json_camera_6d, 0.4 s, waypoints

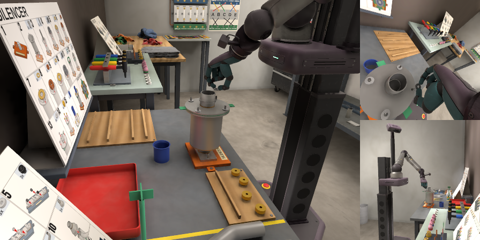R 121 -98 824, -2 91 42, -62 -34 71, 4, tips 18 32 107, 19 59 109, 7 45 63, -10 43 56, -21 41 51. Base. Camera 469, 2 -91 -42
{"arm": {"position": [0.121, -0.098, 0.824], "rotation": [-0.784, 0.246, -0.570, -0.620, -0.343, 0.705], "gripper": 0.004, "thumb": [0.018, 0.032, 0.107], "index": [0.019, 0.059, 0.109], "middle": [0.007, 0.045, 0.063], "ring": [-0.010, 0.043, 0.056], "little": [-0.021, 0.041, 0.051]}, "base": [0.000, 0.000, 0.000]}

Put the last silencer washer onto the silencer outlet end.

{"arm": {"position": [0.122, -0.083, 0.834], "rotation": [-0.784, 0.246, -0.569, -0.620, -0.343, 0.706], "gripper": 0.000, "thumb": [0.018, 0.038, 0.104], "index": [0.020, 0.051, 0.104], "middle": [0.007, 0.045, 0.063], "ring": [-0.010, 0.043, 0.056], "little": [-0.021, 0.041, 0.051]}, "base": [0.000, 0.000, 0.000]}
